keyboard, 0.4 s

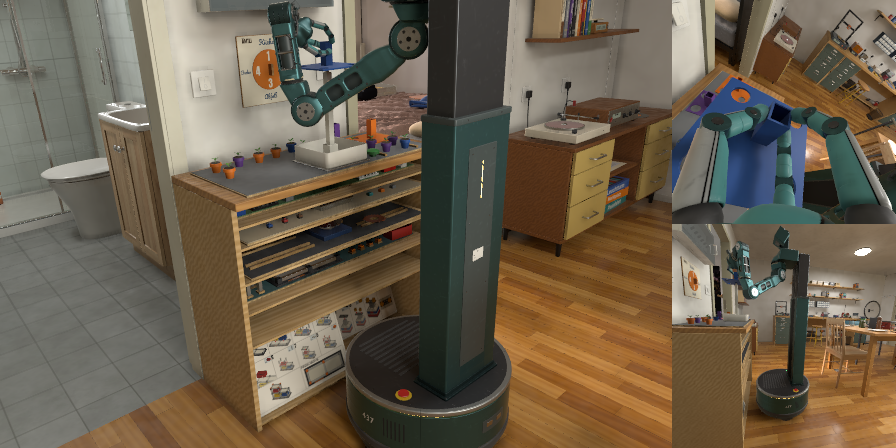R -34 100 1791, 70 40 58, 64 -1 -77, 27, tips 0 -29 154, 16 9 155, -16 9 155. Base. Camera 1307, -2 37 93, 100 4 0

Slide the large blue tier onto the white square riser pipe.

> f11 x15
